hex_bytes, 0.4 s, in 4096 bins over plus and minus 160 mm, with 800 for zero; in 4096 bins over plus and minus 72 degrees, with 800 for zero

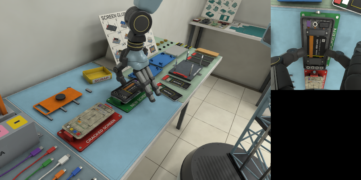R 21 435 666, -1 100 0, 82 1 -57, 54, tips 0 -39 162, 30 119 162, 0 38 163, -30 125 157. Camera 1285, 5 56 83, 100 -10 0

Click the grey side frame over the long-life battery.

8078078348008008009D480080080080082C7DB800810810800800800
